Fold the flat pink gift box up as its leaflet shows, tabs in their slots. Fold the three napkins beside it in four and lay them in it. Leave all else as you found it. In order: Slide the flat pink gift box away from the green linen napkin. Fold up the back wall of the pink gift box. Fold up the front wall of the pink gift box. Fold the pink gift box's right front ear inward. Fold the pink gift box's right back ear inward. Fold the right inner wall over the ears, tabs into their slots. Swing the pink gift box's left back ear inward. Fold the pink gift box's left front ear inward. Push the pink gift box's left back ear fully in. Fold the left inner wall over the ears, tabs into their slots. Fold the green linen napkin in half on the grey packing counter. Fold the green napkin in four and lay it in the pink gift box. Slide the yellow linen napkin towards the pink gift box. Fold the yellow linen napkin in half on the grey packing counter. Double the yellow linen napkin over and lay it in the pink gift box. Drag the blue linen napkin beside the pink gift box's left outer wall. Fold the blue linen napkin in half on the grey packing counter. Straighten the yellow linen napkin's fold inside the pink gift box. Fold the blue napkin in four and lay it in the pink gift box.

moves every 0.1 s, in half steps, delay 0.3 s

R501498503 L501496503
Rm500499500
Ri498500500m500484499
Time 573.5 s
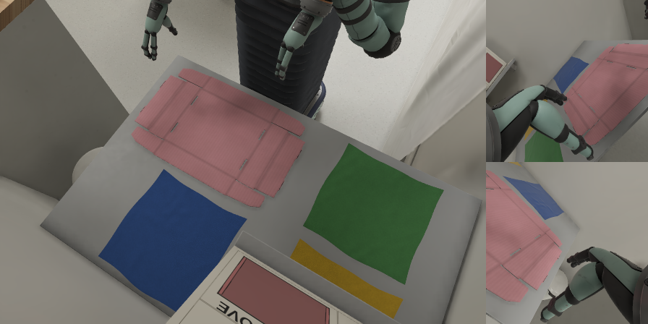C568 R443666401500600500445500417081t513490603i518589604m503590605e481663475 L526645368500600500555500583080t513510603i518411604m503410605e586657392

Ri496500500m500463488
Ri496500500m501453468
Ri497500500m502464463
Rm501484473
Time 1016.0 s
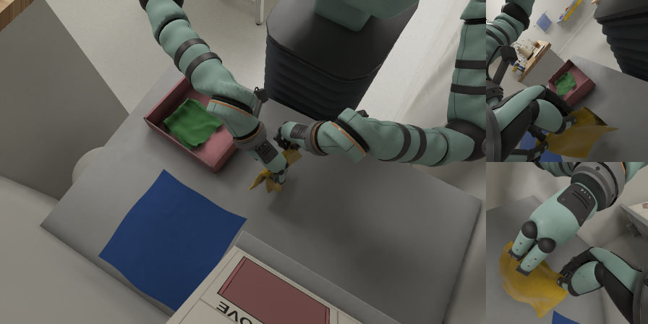C568 R513659305500600500570500429000t514536603i518547604m504549604e458611383 L525660320500600500585500448000t513464603i518452605m504453604e611642315

hold
hold
hold
hold
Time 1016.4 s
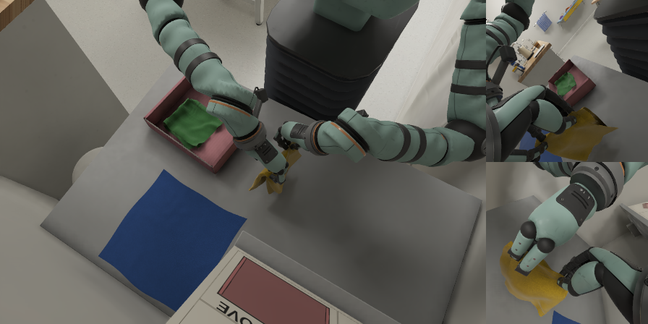C568 R513659305500600500570500429000t514536603i518547604m504549604e458611383 L525660320500600500585500448000t513464603i518452605m504453604e611642315

hold
hold
hold
hold
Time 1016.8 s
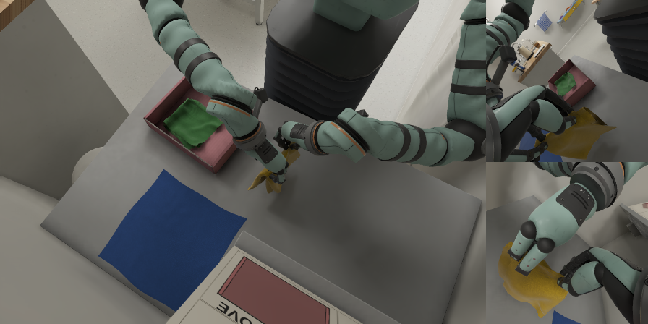C568 R513659305500600500570500429000t514536603i518547604m504549604e458611383 L525660320500600500585500448000t513464603i518452605m504453604e611642315

hold
hold
hold
hold
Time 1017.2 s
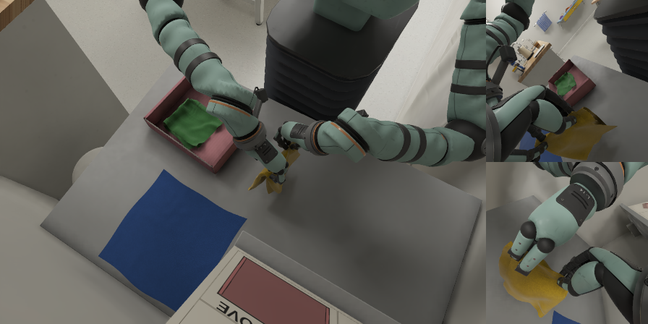C568 R513659305500600500570500429000t514536603i518547604m504549604e458611383 L525660320500600500585500448000t513464603i518452605m504453604e611642315

hold
hold
R493496510 L494496508e488506505
R488496516 L488496516
R484498519500498500500 L483498521
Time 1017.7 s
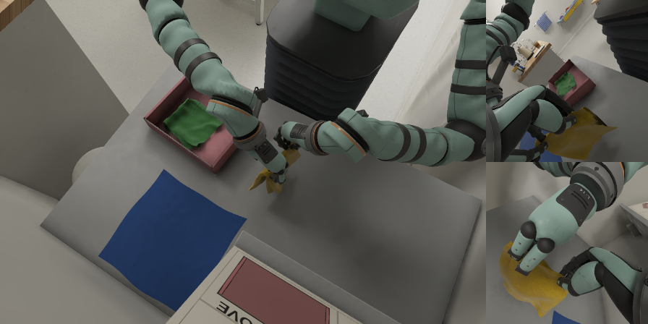C568 R513659305500600500570500429000t514536603i518547604m504549604e458611383 L525660320500600500585500448000t513464603i518452605m504453604e611642315

R482498522 L482498522
R480498522 L480498522
R480498522 L480498523
R480498523500498500500 L480498523
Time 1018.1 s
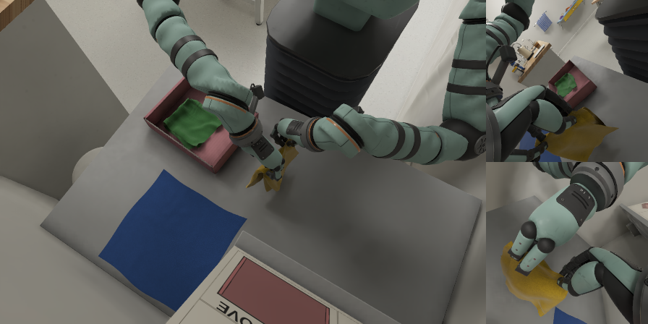C568 R510659308500600500571500429000t514536603i518547604m504549604e455611386 L522660323500600500585500448000t513464603i518452605m504453604e607643316

R479498525 L479498525
R476500526 L478500527
R476500526 L476500526
R473500527500498500500 L473500527e470508512
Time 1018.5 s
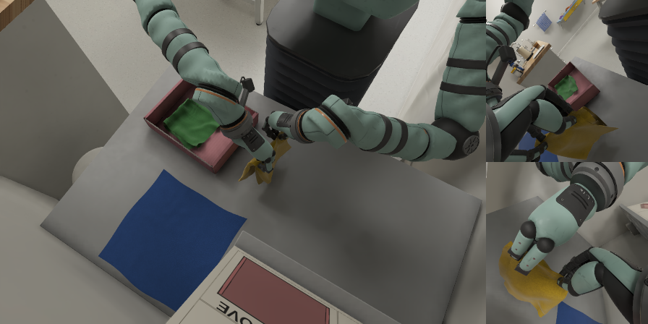C568 R506660312500600500571500430000t514536603i518547604m504549604e451611391 L518660327500600500585500448000t513464603i518452605m504453604e602644317

R473500527 L472500526e468510515
R472502529 L471500528
R471502528502498501500 L471500528
R469502527 L471500528
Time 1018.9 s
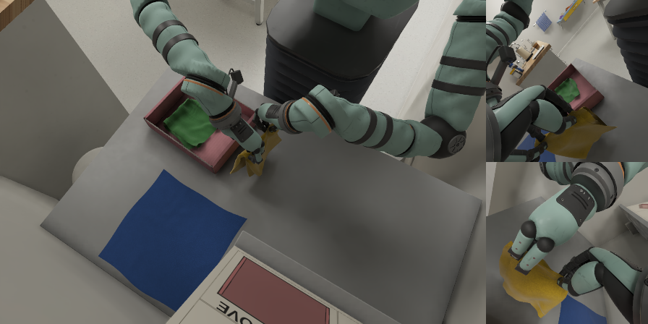C568 R500660318500600499572500430000t514536603i518547604m504549604e446611397 L512661333500600500585500448000t513464603i518452605m504453604e596645319

R469502527 L469502527
R467502526 L468504529
R467504526 L468502529
R466506528 L466504528e465504521
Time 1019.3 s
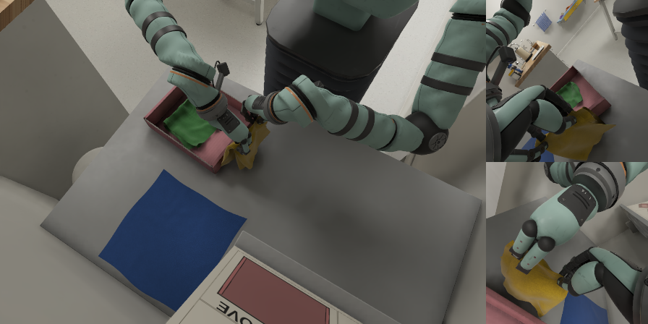C568 R493661324500600500572500431000t514536603i518547604m504549604e442611404 L505662339500600500585500448000t513464603i518452605m504453604e589645321

R466506528 L466506528
R466506528 L466506528e470494507
R467506526 L467506526e471484495
R467510526500500500500 L467508526e470480492
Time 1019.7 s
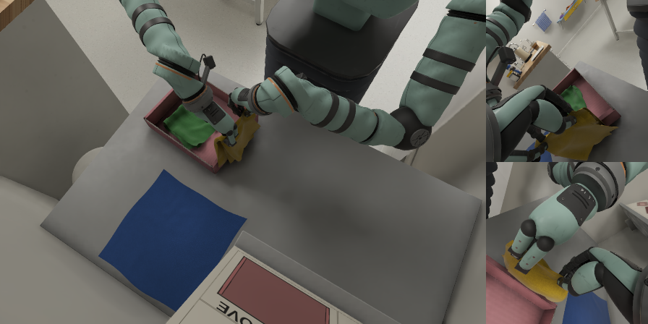C568 R485663330500600500572500431000t514536603i518547604m504549604e439611412 L497663345500600500585500448000t513464603i518452605m504453604e582646325

R467512526 L469510527e472480493
R469514527 L469514527e471480495
R470514525 L470514525e471482499
R471514523 L471514523e471490508
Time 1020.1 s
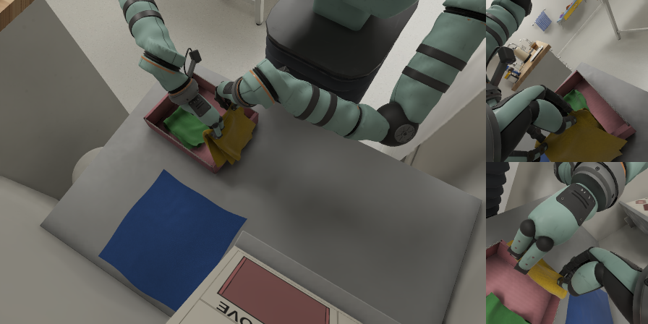C568 R477665335500600500572500431000t514536603i518547604m504549604e437612419 L489666351500600500585500447000t513464603i518452605m504453604e575642324

R471516523 L472516524
R472518524 L472518524
R473520523 L473518523
R474520521 L476518522
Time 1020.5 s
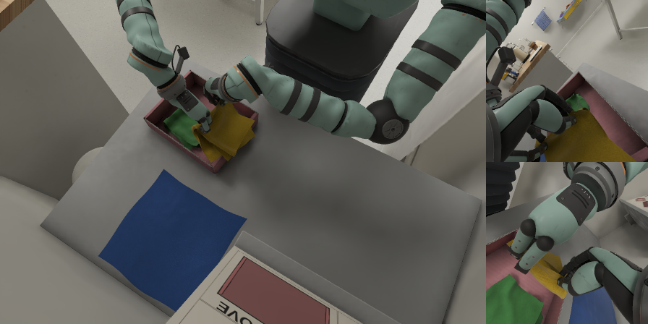C568 R470669341500600500572500431000t514536603i518547604m504549604e436613426 L481670356500600500585500448000t513464603i518452605m504453604e569640325

R477520520 L477520520
R478520518 L477520520
R478520518 L480520519
R480520517 L482520518e480492514
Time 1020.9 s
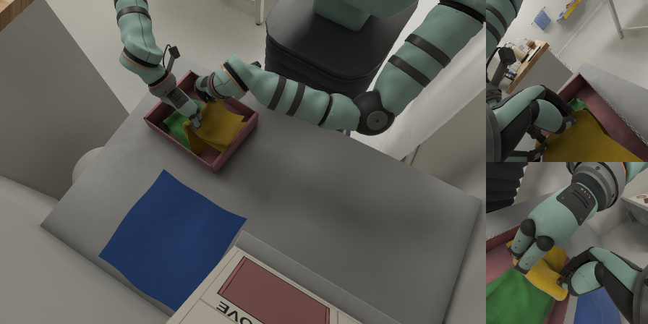C568 R463674346500600500572500431000t514536603i518547604m504549604e436614431 L475675361500600500585500448000t513464603i518452605m504453604e563640331

R483520516 L483520516e478484505
R484522514 L484520514m500505499e477480502
R485522513 L485520513e479480503
R488520512 L488520512m500505498e479480503
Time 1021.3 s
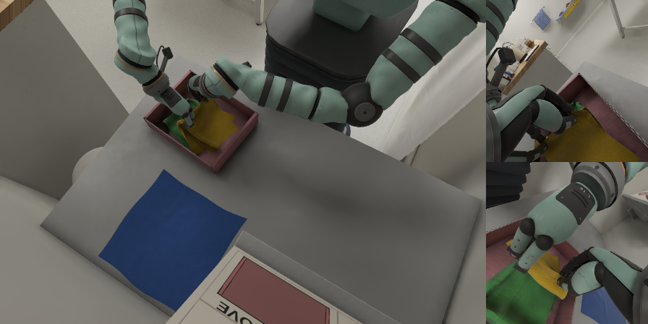C568 R458680350500600500572500431000t514536603i518547604m504549604e436616434 L470680365500600500585500448000t513464603i518452605m504453604e559638334

R489520513 L490520511t502486495i499511496e480482504
R490518511 L490518511e482488509
R491516509 L490516511t502486494e482492514
R491516509 L491516509t502486494i500512495m500505498e485492513
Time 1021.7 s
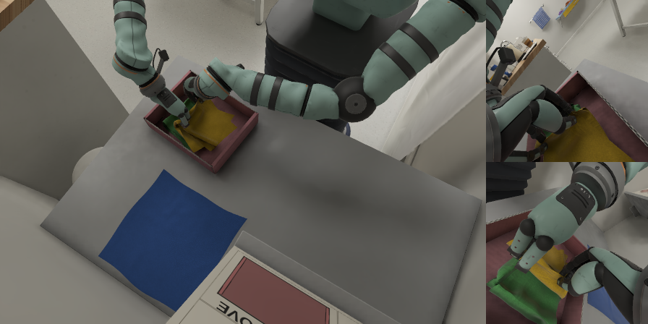C568 R454685352500600500573500431000t514536603i518547604m504549604e437619436 L466686368500600500585500448000t513465603i517453605m504453605e554634334

R492514507 L495514506i500513495e485492513
R498506504 L498506504
hold
Lt502485494
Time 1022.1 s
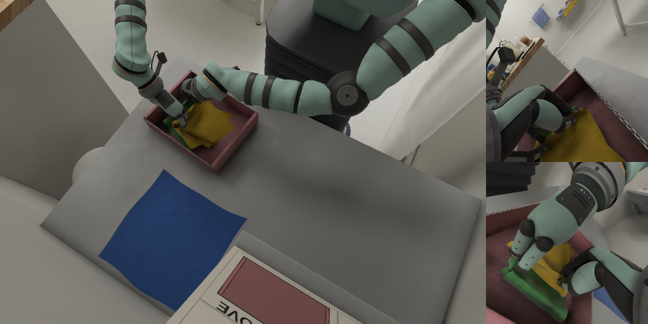C568 R452690354500600500572500431000t514536603i518547604m504549604e438621436 L463690370500600500585500448000t513464603i517452605m504453605e551632337

hold
Lm500506498
Lt502485493
R503498499 Lm500506497
L503496499t502484493i499513495
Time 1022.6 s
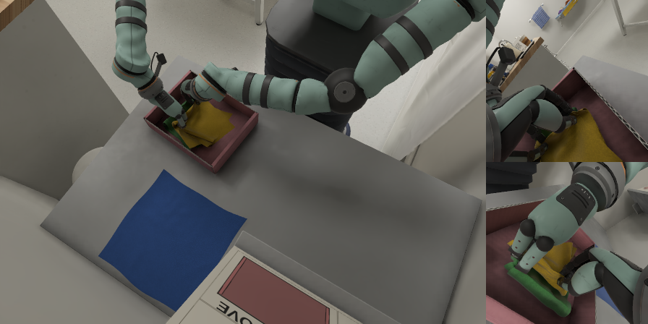C568 R452690355500600500572500431000t514536603i518547604m504549604e438621436 L463691370500600500585500448000t513465604i517452605m504454605e551632337

R503496499
hold
Lt502484493
L504496502
Rt500510496i499492497m500496499 Lt502487494i500511495m500504498
Rt499501499i499499499m500501500 Lt501497498i501503498m500498499
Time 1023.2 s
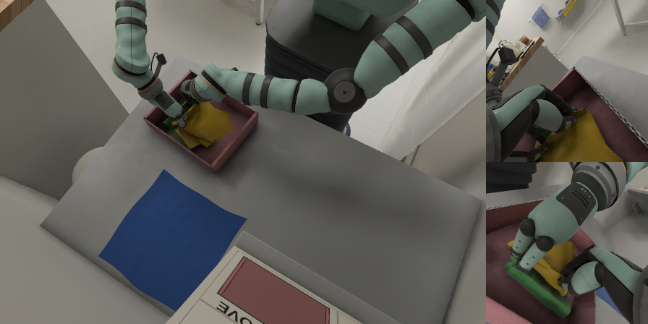C568 R452690354500600500572500431000t514536603i518547604m504549604e438621436 L463691370500600500585500448000t513465604i517453605m504454605e551632337

Rt499489502i500507501m500507501 Lt500510500i501493499m500491500
Rt499486502i500510501m500508501 Lt500514501i501490500m500489500
Rt499486502i500510501m500507501 Lt500515502i500489501m500491501
Rt499492500i500505500 Lt500508501i500494501
Rt500497500m500501500
hold
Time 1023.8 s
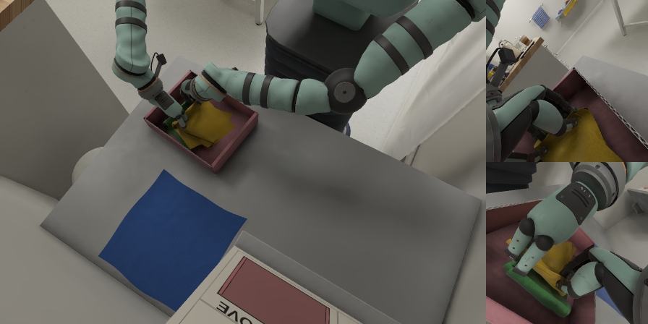C568 R451690354500600500572500431017t513526604i518555605m504556605e438621436 L463691370500600500585500448016t513474604i518446605m503445605e551632337

hold
L503494499e495492496
R504494500 Le495488493
R503492499 L503492499
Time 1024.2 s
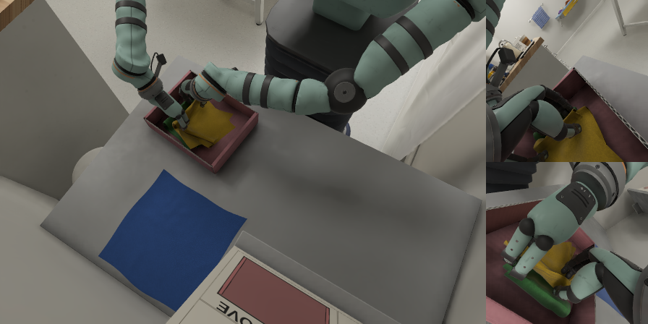C568 R452690354500600500572500431024t513521604i518558605m504558606e438621436 L463691370500600500585500448025t513479604i518442605m503442605e551632337

R502490501 L504490502e495488493
R502488501 L504490502e494484490
R504486500 L504486502e494484490
R504484500 L504482500e495484488
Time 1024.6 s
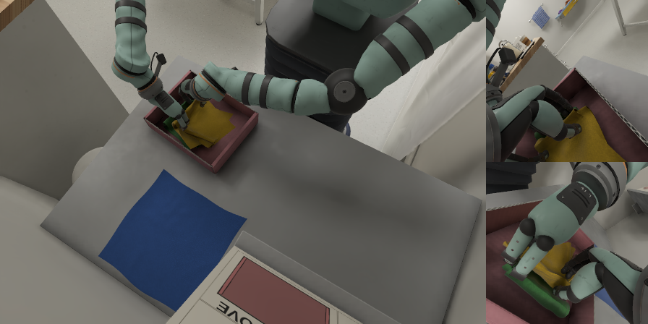C568 R452690354500600500572500431024t513521604i518558605m504558606e438621436 L463690370500600500585500448025t513479604i518442605m503442605e550630335

R504480500 L505478498e495480487
R505474498 L505474498e496478485
R505468498t500499500i500501500m500501500 L508468497e498478481
R503462499 L511460496
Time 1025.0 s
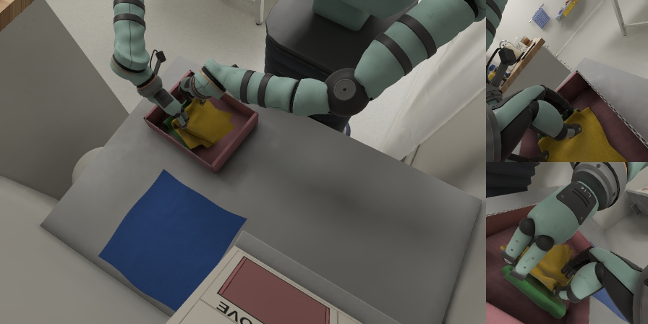C568 R452687354500600500572500431024t513521604i518558605m504558606e437619437 L463687370500600500585500448025t513479604i518442605m503442605e549626332

R501460498t500498500i500502500m500502500 L514456494t500502500i500499500m500498500
R499462497 L518458491
R499472497 L514468494i500499500m500499500
Li500499500
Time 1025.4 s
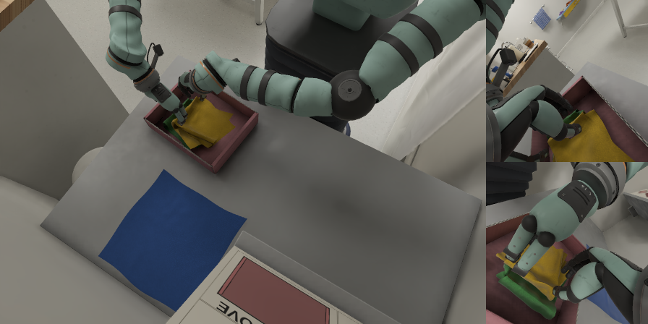C568 R452679354500600500572500431026t513520604i518559605m504559606e436615437 L465679369500600500585500448025t513480604i518442605m503442605e550621327

hold
R502496501
hold
R503494499500504500500t500499500i500501500m500501499 L510494494500496500500t500501500i500499500m500499500
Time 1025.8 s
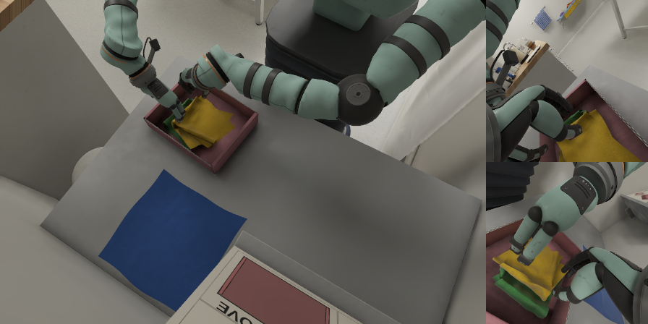C568 R451676353500600500572500431028t513519604i518560605m504560606e435613437 L466675368500600500585500448028t513481604i518441606m503440605e551619324

R501490494500510500500 L519490485500488500500
R497488487500516500500t500498500i500502500m500502500 L528488476500484500500t500502500i500498500m500498500
R493488483500518500500i500501500 L531490464500480500500m500498500
R492488480500520500500t500498500i500502500m500502500 L535490452500478500500t500503500i500497500m500497500
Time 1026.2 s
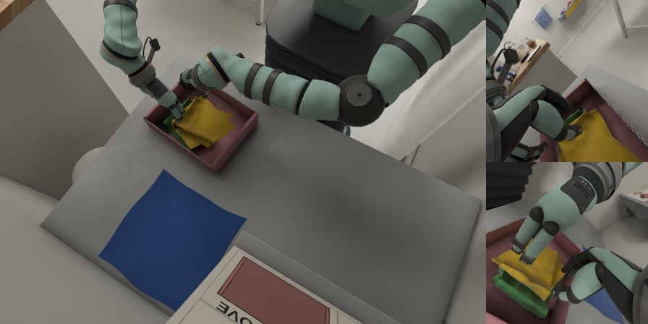C568 R451675353500600500570500428029t512519604i518560605m504560605e435613437 L468675366500600500587500451029t513482604i518440606m503440605e553619322

R489490477499522502500 L537492442500476500500
R486490473499522502500t500498500i500502500m500502500 L535492437500476500500t500503500i500497500m500497500
R485490471500522500500 L534494434500474500500
R486492469500524500500t500497500i500502500m500503500 L534496434500472500500t500503500i500498500m500498500
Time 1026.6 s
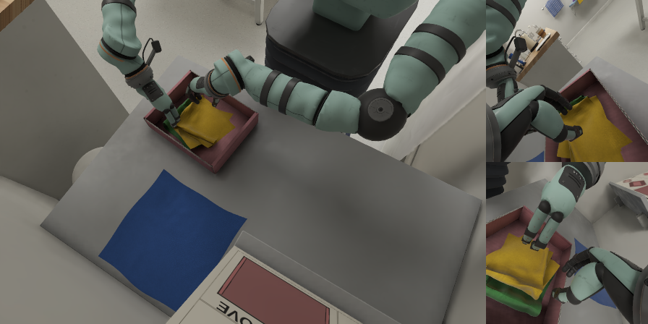C568 R449674348500600500558500419033t512517604i518562605m504562605e435612436 L475673356500600500594500467034t513484604i518437606m503437605e562619314

R485494466499526502500m500502500 L529496436500472500500t500502500
R487496467499526502500t500497500i500502500m500502500 L526498437500472500500t500502500i500499500m500499500
R489496468500524500500 L525498436500472500500i500499500m500499500
R492496467500524500500i500502500m500501500 L521500435498472499500i500499500m500499500
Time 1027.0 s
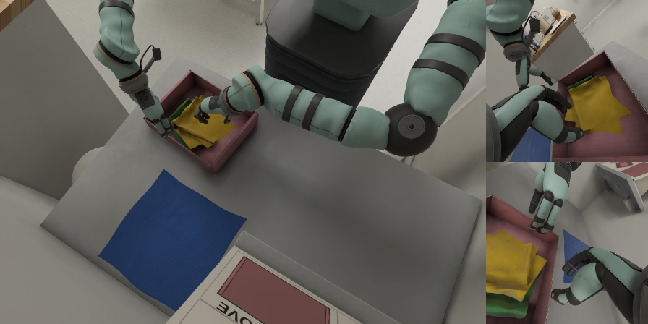C568 R445673341500600500542500409038t512514604i518564605m504565605e435611432 L482673341500600500599500487039t513487604i518435606m503435605e572619307

R494498466499526502500m500501500 L519502434498470499500t500501500i500499500
R496500462499526502500t501499500m500501500 L517502433500470500500t500501500i500499500m500499500
R497502461499526502500m500501500 L516502432500470500500i500499500
R497502461499526502500t500499500i500501500m500501500 L513504433500470500500t500501500i500498500m500499500
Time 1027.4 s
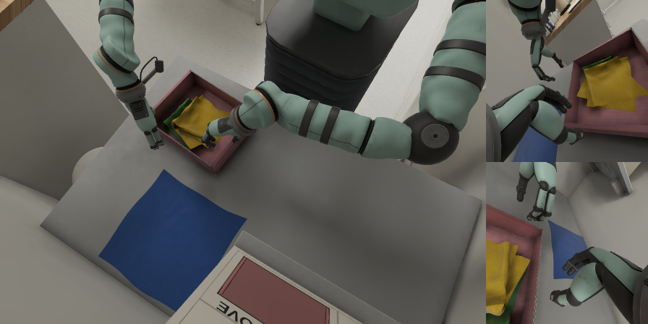C568 R442673333500600501524500403041t512513604i518566605m504566605e435611426 L486673326500600500600500509041t512488604i518434606m503434605e579620304

R500504460500526500500t500499500m500501500 L510504434500470500500m500499500
R502504461500524500500t500498500i500501500m500501500 L508504437498472499500t500502500m500499500
R502506463499524502500i500501500m500501500 L508506439497472501500m500499500
R503506466499524502500i500501500m500501500 L506506443499474502500i500499500m500499500
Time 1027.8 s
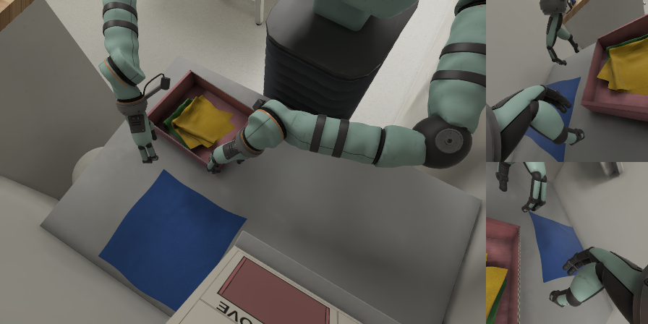C568 R441674324501600501504501400043t513512604i518567605m503567605e437613418 L489675311500600501595500532043t512489604i518432606m503433605e583620303

R502506470499522502500i500501500m500501500 L503506448500474500500m500499500
R502508472499522502500t500499500i500501500m500501500 L501510452498476499500
R503510475500522500500 L500512455497478501500
R502514479500518500500 L498516459499480502500
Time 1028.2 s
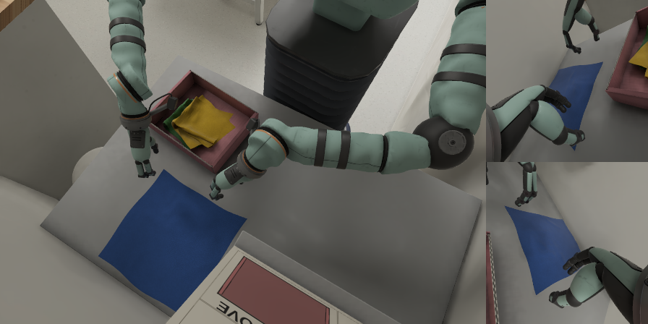C568 R441676316500600500486500401045t513510604i518568605m503568605e441615411 L489677298500600501586500551046t512490604i518431606m503432605e583621304

R503518481497514501500 L497524461499482502500e480504510
R503526484497512501500 L497528465497484501500
R503532486499510502500 L496530467497486501500
R503536488499510502500 L496532471500488500500
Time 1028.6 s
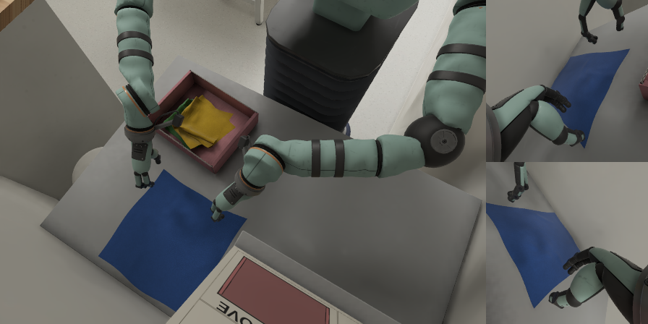C568 R441680310501600500472500404046t513510604i518569605m503569605e445618405 L489681288500600500577500564046t512490604i518431606m503431605e580622305

R503534490499510502500 L495528473500488500500
R503524495 L497518483497490501500
R503508499500502500500 L501506494
hold
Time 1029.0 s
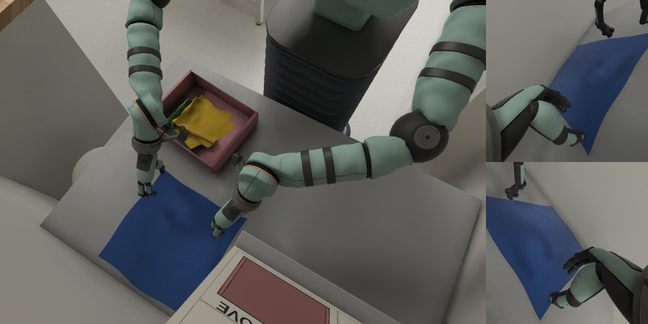C568 R441688307500600500464500407046t513510604i518569605m503569605e450623401 L487689281500600500570500571046t512490604i518431606m503431605e575624309

hold
L501496503
hold
hold
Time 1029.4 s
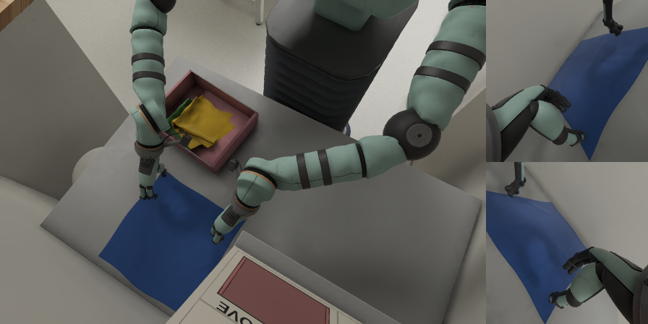C568 R442690307500600500464500407046t513510604i518569605m503569605e451624400 L487690280499600499569501573046t512490604i518431606m503431605e574625309

L499496502
hold
hold
L503496504
hold
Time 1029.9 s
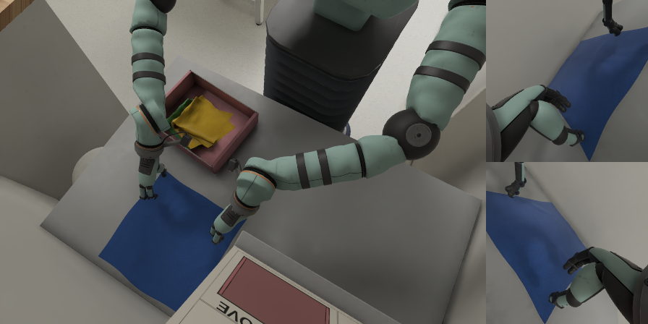C568 R441690307500600500464500407046t513510604i518569605m503569605e451624400 L487690280499600499569501572046t512490604i518431606m503431605e574625310

hold
Le498520513
L501496503e500542527
Le498548535
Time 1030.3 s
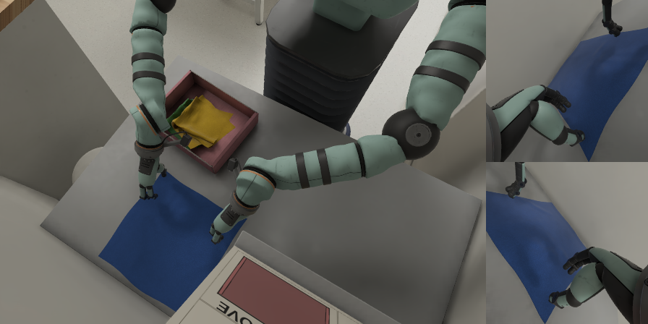C568 R441690307500600500464500407046t513510604i518569605m503569605e451624400 L487690280499600499569501572046t512490604i518431606m503431605e574625310

Le494546539
Le490542542
Le487538545
L502498501e482532547
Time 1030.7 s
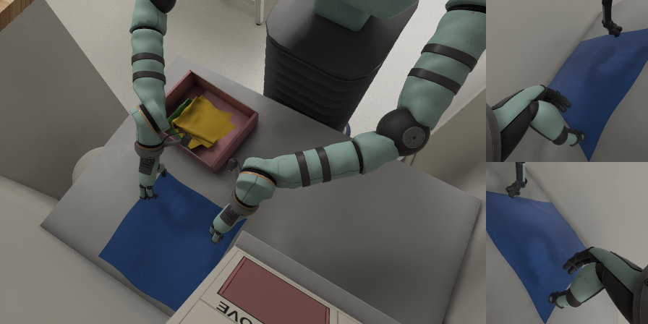C568 R441690307500600500464500407046t513510604i518569605m503569605e451624400 L487690280500600499569501572046t512490604i518431606m503431605e574634316

Le480526546
hold
Le492504512
hold
